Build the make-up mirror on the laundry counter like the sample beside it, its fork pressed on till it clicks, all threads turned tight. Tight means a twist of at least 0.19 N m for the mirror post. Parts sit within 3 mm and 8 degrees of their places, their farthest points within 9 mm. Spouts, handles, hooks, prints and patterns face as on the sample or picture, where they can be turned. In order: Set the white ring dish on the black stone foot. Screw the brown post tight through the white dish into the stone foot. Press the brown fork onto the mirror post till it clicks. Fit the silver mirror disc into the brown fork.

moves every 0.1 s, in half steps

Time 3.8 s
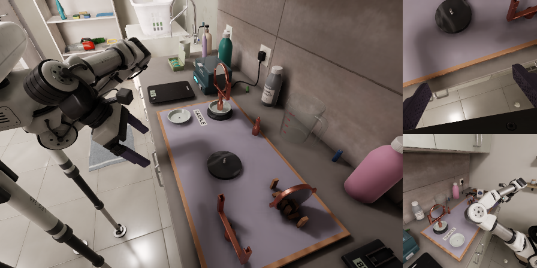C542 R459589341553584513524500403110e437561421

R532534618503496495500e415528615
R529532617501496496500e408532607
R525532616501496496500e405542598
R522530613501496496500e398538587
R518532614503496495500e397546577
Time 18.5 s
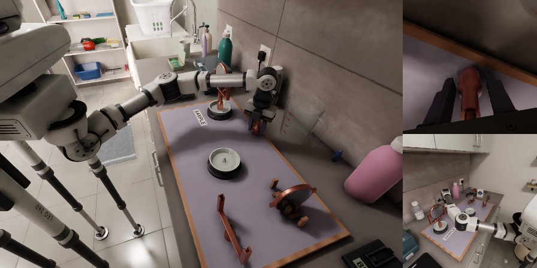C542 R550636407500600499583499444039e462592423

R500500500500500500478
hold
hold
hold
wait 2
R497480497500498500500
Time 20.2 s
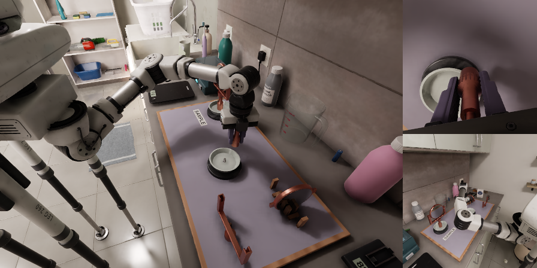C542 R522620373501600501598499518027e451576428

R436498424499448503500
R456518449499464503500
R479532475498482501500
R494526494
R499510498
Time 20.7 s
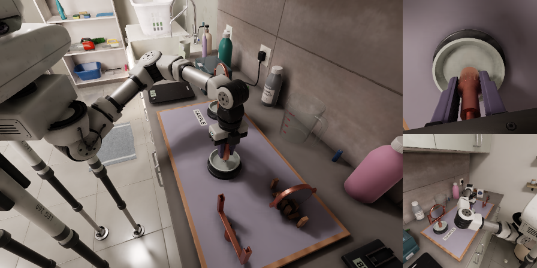C542 R515624364500600500592500539027e450573427

R500500500
hold
hold
R499504498
R499508496500498500500
R499510496500494500500
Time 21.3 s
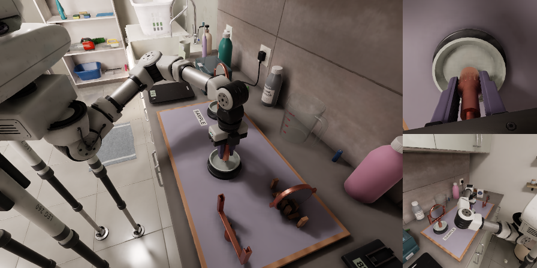C542 R515625364500600500592500539027e450574427

R500510500500492500500
R500510500500492500500
R500512500500494500500
R500512500500494500500
R500510500500492500500
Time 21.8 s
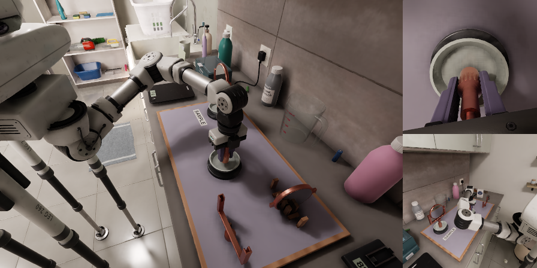C542 R515628364500600500589500545027e451574427

R498512501501492502500
R500514500499492504500
R500500500501502502500
hold
hold
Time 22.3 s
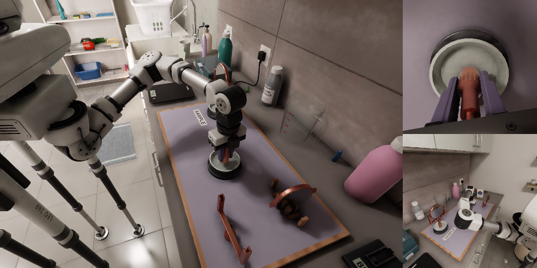C542 R515628364502600500588498547027e450574428

hold
hold
hold
R500504500499546504500
R500506500499594504500
R500506500501620504500
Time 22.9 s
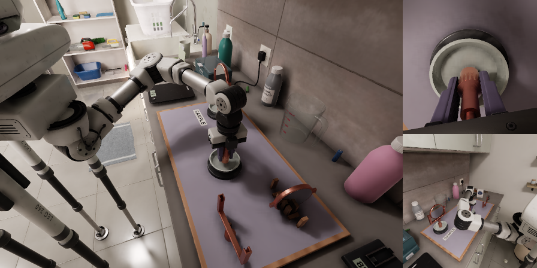C542 R515628364501600500598499518027e451576428

R500506500501622504500
R500506500501622504500
R500506500501622504500
R501506502501624502500
R500506500501624502500
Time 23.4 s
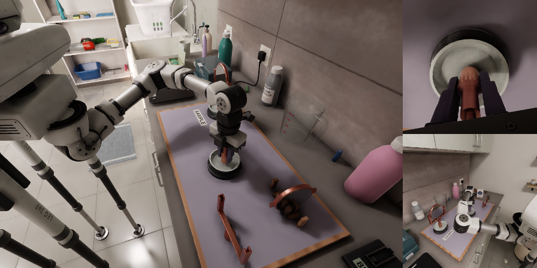C542 R514628364501600499563499423027e453584429

R502506499503622501500e505502496
R502506499503622501500
R502506499500622500500
R502506499500624500500e498496501
R502506499500624500500
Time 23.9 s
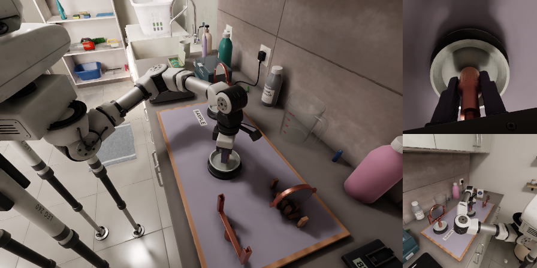C542 R514628364500600500463500407027e454585429

R502506499500622500500
R502506499500622500500e502504499
R502506499500622500500e496490501
R502506499500622500500
R502506499498624501500e503512501
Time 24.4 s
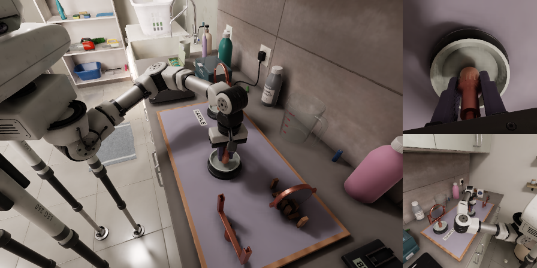C542 R514628364500600501403500477027e454585429

R502506499498624501500e496494501
R499506498498622501500
R499506498498622501500
R499506498498624501500e499506503
R499506498496624501500e496492501
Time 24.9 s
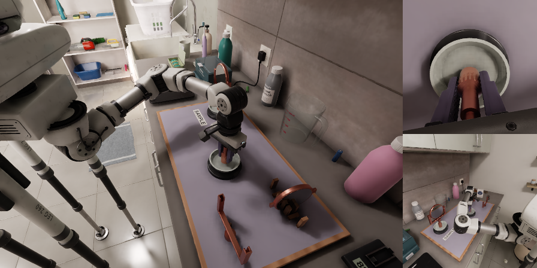C542 R515628364500600501433499575027e454585429

R500506500497622503500
R500506500497622503500
R500506500497622503500
R500506500499622503500
R500506500499616503510
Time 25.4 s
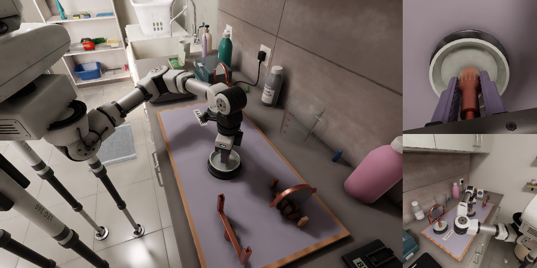C542 R515628364501600501543499590027e455589429

R500504500499576503500
R500500500
R500500500499506503500
hold
hold
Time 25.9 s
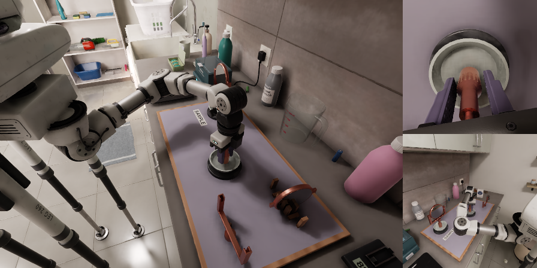C542 R515628364501600500571500571037e455591429

hold
hold
hold
R500500500500452500500
R500500500501404502500
R500500500501380502500
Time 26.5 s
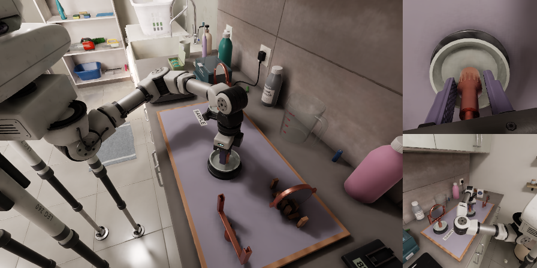C542 R514628364500600500535500594037e455589429

R500500500500378500500
R500500500502376499500
R500500500502378499500
R500500500500378500500
R500500500500378500500
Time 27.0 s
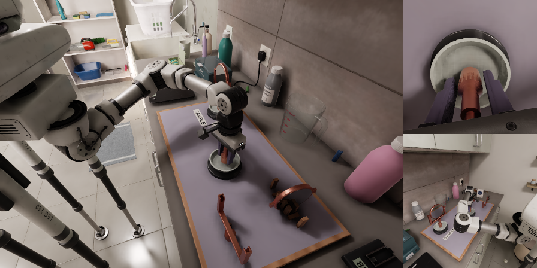C542 R515628364500600501443500582037e453582429

R498500501500378500500
R500500500500378500500
R500500500500376500500
R500500500500376500500
R500500500500378500500e497488497
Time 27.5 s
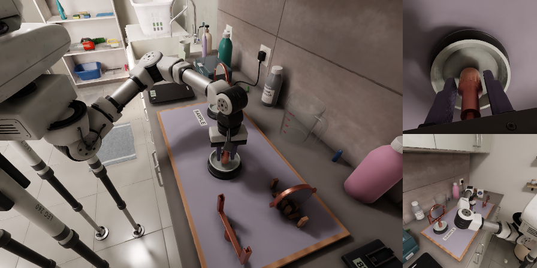C542 R515628364500600500403500477037e451574427

R500500500500378500500
R500502500500378500500e498498501
R500500500502378499500e501504502
R500500500500378500500
R500500500500378500500e503508501
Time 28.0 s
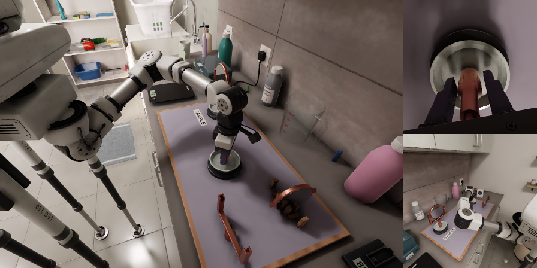C542 R515628364500600500474500404037e450573427

R500500500501378502500
R499500498501378502500e502504499
R500500500502378499500e500498500
R500500500502378499500e499502503
R501500502502378499500e501504502
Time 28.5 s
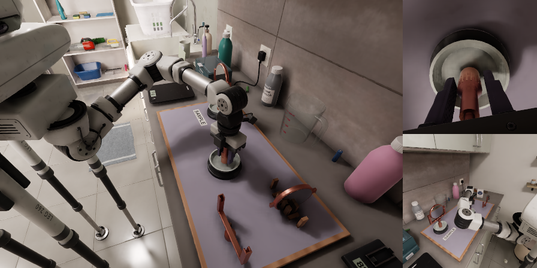C542 R515628364500600500572500431037e450573427

R500500500500376500500
R500500500500378500500e500502500
R500500500500378500500e500500500
R500500500500378500500
R500500500501384502483e493470492
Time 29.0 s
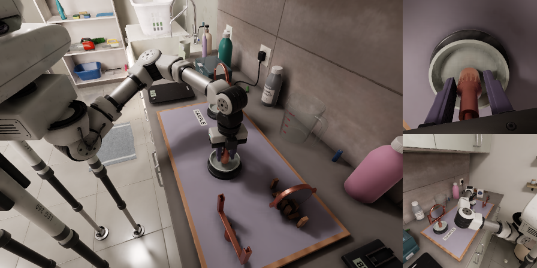C542 R515628364500600500595500531037e450572427

R498500501501424502500
R500500500
hold
hold
hold
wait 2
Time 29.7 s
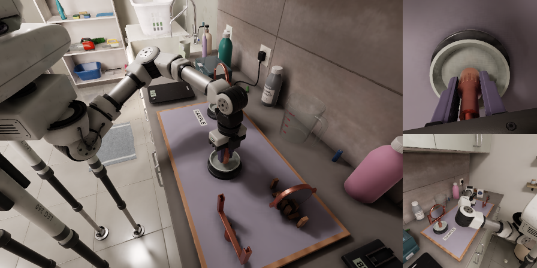C542 R514628364500600500586500552027e449569426

R500502500500548500500
R500506500499596498500
R500506500499620498500
R500506500500622500500
R500506500498622501500
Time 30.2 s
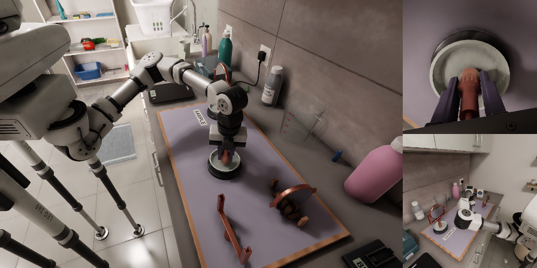C542 R514629364500600501598500480027e451575427

R500506500497622499500e511542507
R500506500497622499500
R499506498498622501500
R499506498498622501500
R499504498498622501500
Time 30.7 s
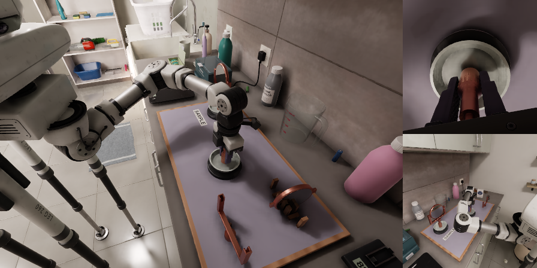C542 R515629364500600501540501408027e453583429

R500506500498624501500e501510502
R500506500496624501500e497502503
R500506500499622503500
R500506500499622503500e503512501
R500506500499622503500e498498501
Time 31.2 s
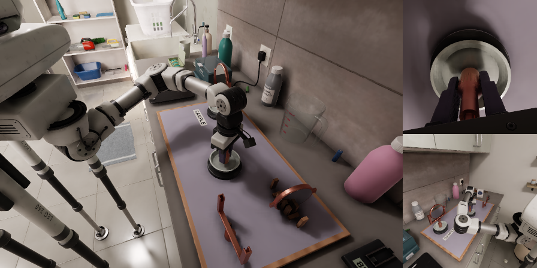C542 R515629364501600501438501421027e454585429

R500506500499622503500
R500506500499622503500
R500506500499622503500e500498500
R500506500501622502500
R500506500501622502500
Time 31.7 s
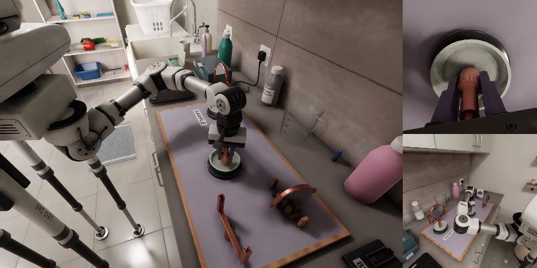C542 R515629364501600500404501527027e453585429

R500506500501622502500e502504499
R500506500501622502500e499484496
R500506500501622502500
R500506500501622502500
R500506500503622501500e501496497
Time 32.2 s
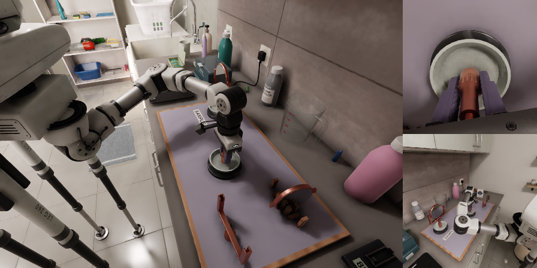C542 R514629364501600499468501595027e454587429

R500506500502622499500e499490498
R502506499502622499500
R502504499502616499510
R502502499502576499500
R502500499
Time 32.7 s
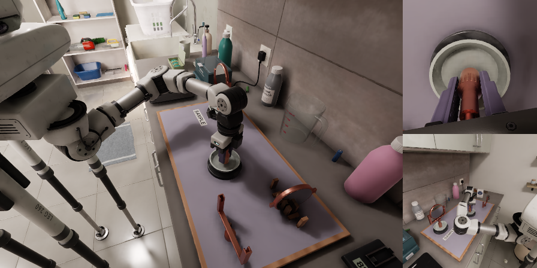C542 R514629364500600500567500574027e454588429

hold
R500498500500500500500
hold
R500500500500500500500
hold
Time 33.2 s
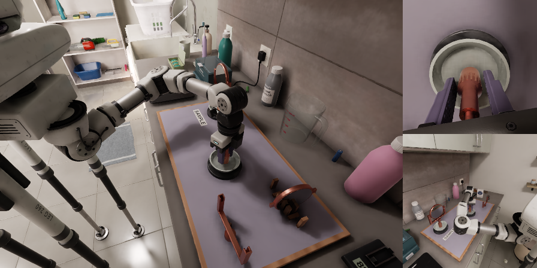C542 R515629364500600500569500573037e455588429

hold
hold
R498500501500452500500
R500500500500404500500
R500500500500380500500
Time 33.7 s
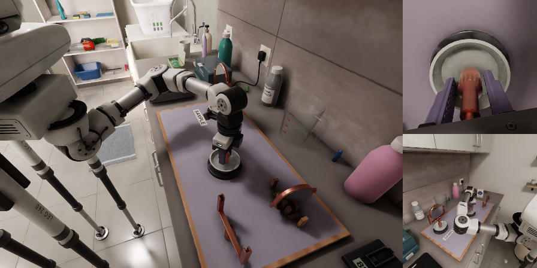C542 R514629364500600500552500585037e454586429

R500500500500378500500
R500500500501378502500
R500500500501378502500
R500500500502378499500
R499500503502378499500
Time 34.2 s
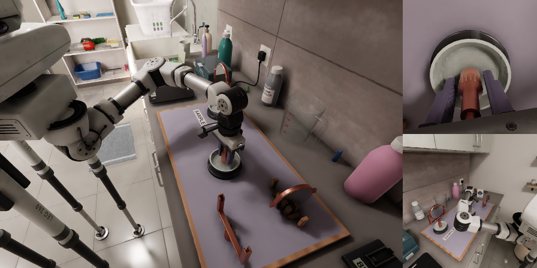C542 R515629364500600500441500581037e452579428

R500500500500378500500
R500500500500378500500
R500500500500378500500e497488497
R500500500500378500500
R500500500500378500500e501506502
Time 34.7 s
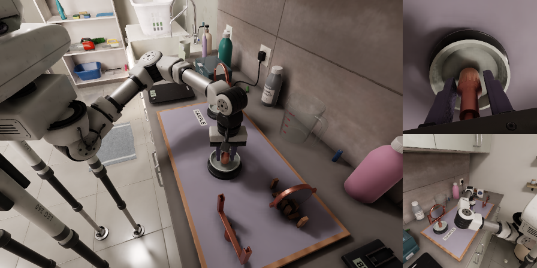C542 R514629364500600500401500487037e450573427

R500500500500378500500e501506502
R500500500500378500500e503508501
R500500500502378499500e502502499
R500500500502378499500
R500500500500378500500e500502500
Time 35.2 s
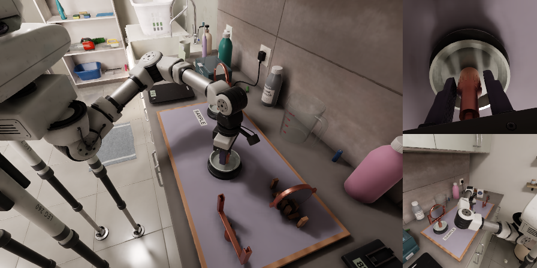C542 R515629364500600501465501406037e450573427

R500500500500378500500e500500500
R500500500500378500500e503508501
R500500500500378500500e502502499
R500500500500378500500
R500500500501378502500e502500499
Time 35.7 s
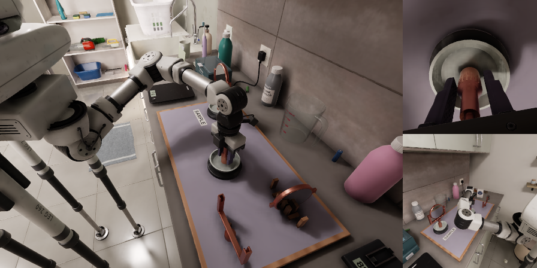C542 R515629364500600500566500425037e450573427

R500500500503378501500e502500499
R500502500502378499500e504510501
R500500500502378499500e500502500
R500500500500378500500
R500500500500386500483
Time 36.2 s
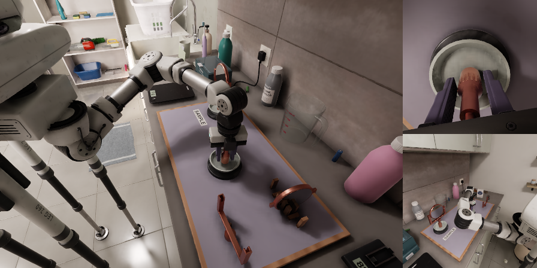C542 R515629364500600500598500522037e450573427

R500500500500426500500
R500500500500470500500
hold
hold
hold
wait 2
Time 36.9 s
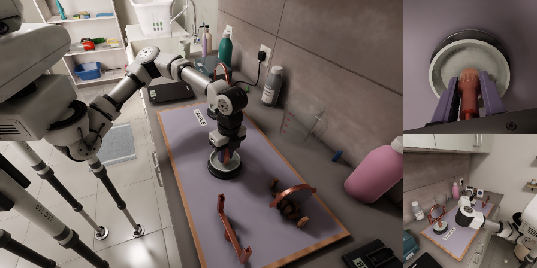C542 R515629364500600500585500552027e449569426

R500502500500548500500
R500504500500596500500
R500506500500620500500e512544511
R500506500498622501500
R500506500498624501500
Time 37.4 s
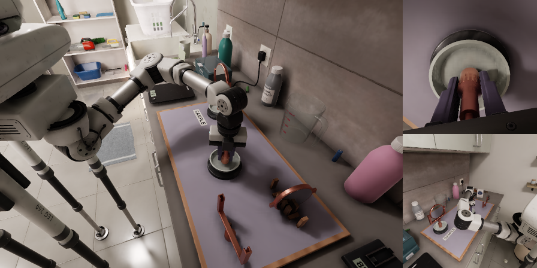C542 R515629364500600501598500481027e451576428

R500504500498624501500
R500504500498624501500
R500504500498624501500
R500504500498624501500
R500504500498622501500
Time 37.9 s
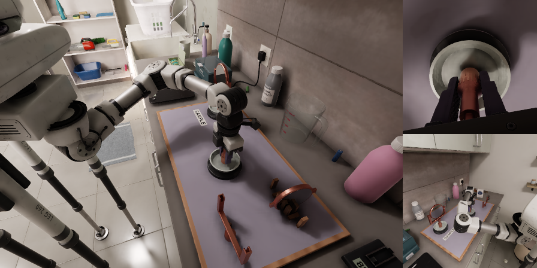C542 R515629364500600501540501408027e453584429

R500504500498622501500e503518503
R500504500499624503500e500498500
R500504500499624503500
R500504500499622503500
R500504500499622503500e500500500
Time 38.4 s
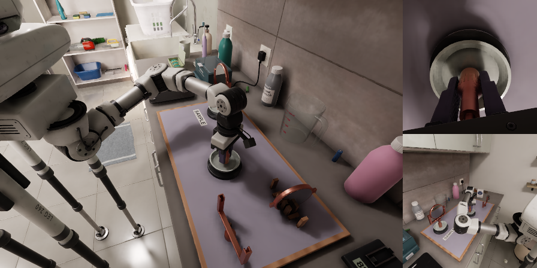C542 R515629364501600501430501429027e454586429

R500504500499622503500
R500504500499622503500
R500504500501622502500e500500500
R500504500501622502500e497486499
R500504500501622502500
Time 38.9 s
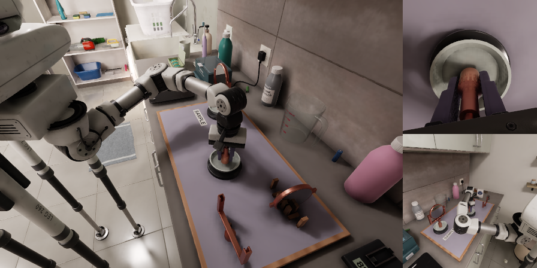C542 R515629364501600500404501527027e454585429

R500504500501622502500e506512498
R500504500501624502500e499492498
R500504500501624502500
R500504500501622502500
R500504500500622500500e504508499
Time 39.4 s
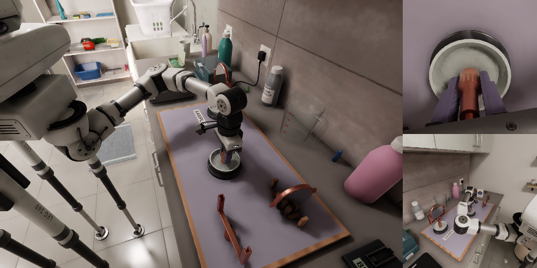C542 R515629364500600500479500598027e454587429

R500504500500622500500e497488499
R500504500500622500500
R500504500500614500510
R500502500500576500500
R500500500
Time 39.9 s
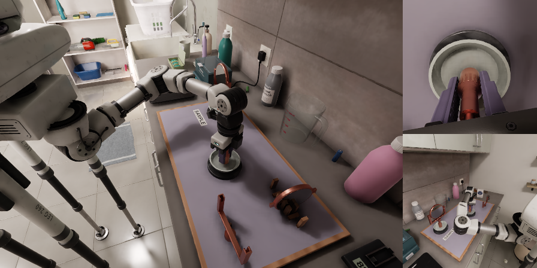C542 R515629364500600500565500576027e454588429

R500498500
hold
hold
hold
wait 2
R500500500500452500500
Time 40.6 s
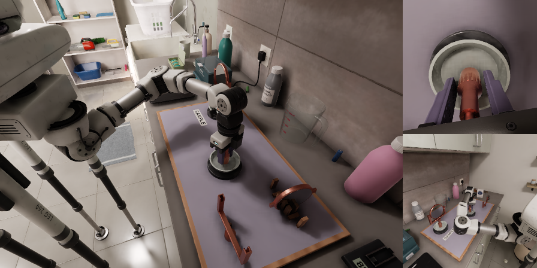C542 R514629364500600500569500572037e454588429

R500500500500404500500
R500500500500380500500
R500500500501380502500
R500502500501378502500
R500500500500378500500
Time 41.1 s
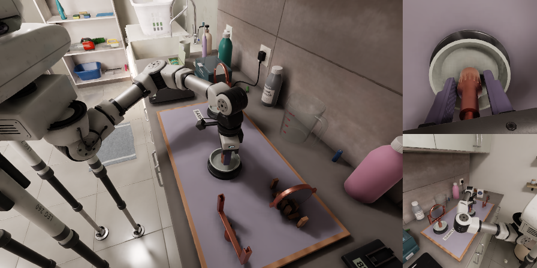C542 R515629364500600500491500600037e453582429

R500500500502378499500
R500500500500378500500
R500500500500378500500
R500500500500378500500e494478496
R499500498501378502500e499490496
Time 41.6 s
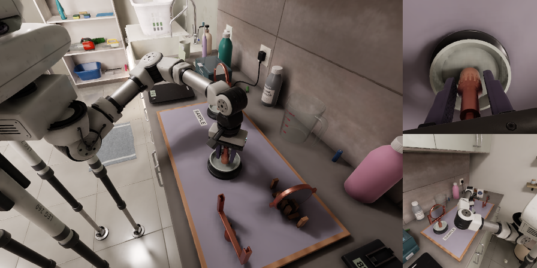C542 R515629364500600500405500530037e451574427

R499500498500378500500
R500500500500378500500e500502500
R500498500502378499500e501502502
R500500500500378500500e503504501
R500500500500378500500e500500500
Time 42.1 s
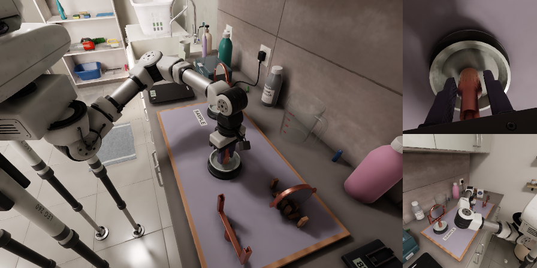C542 R515629363500600500429500430037e451573427

R500502500500378500500e499498498
R500500500502378499500e504506499
R500500500503378501500
R500500500500378500500e502502499
R500500500500378500500e500502500
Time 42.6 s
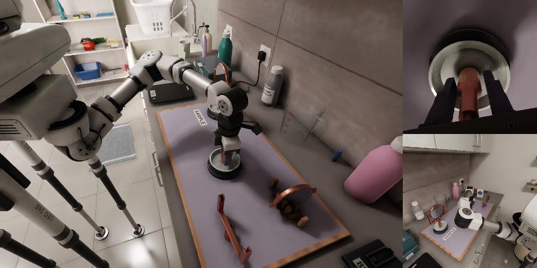C542 R515629363500600501528501404037e451573427

R500500500500378500500e500500500
R500500500500378500500e502502499
R500500500502378499500e501496497
R500500500500378500500e502504499
R500500500500378500500e500500500
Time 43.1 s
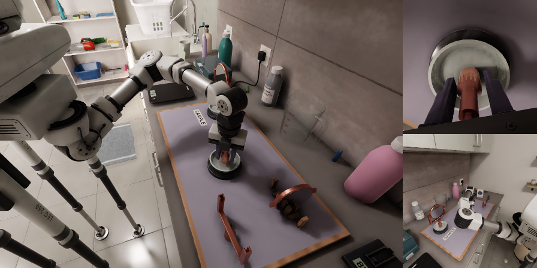C542 R515629363500600501595500468037e450573427

R500500500500378500500
R500500500503384501483
R499500498501424502500
R500500500500470500500
hold
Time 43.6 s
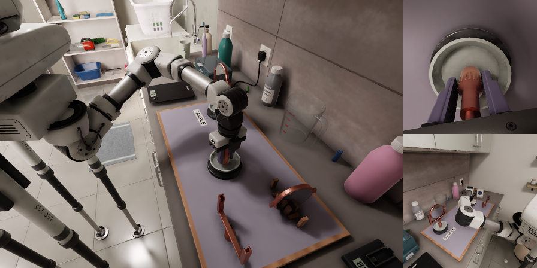C542 R515629363500600500585500552033e449569426

hold
hold
hold
hold
R498502501500548500500e506524506
R498506501500596500500
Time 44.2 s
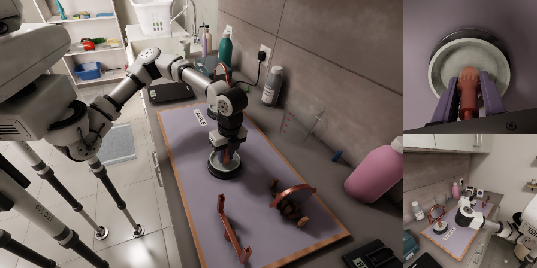C542 R515629363500600500594500533027e450570426

R500506500498620501500
R500506500498622501500
R500506500498624501500
R502506499498624501500
R502506499498624501500
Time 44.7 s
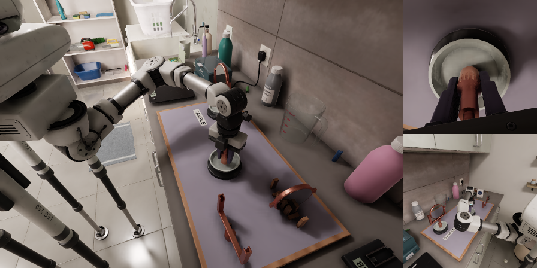C542 R514629363500600501575500434027e452579428

R502506499498624501500
R504506499498624501500
R504506499498624501500
R504504499499622503500
R503506497499622503500e502502499
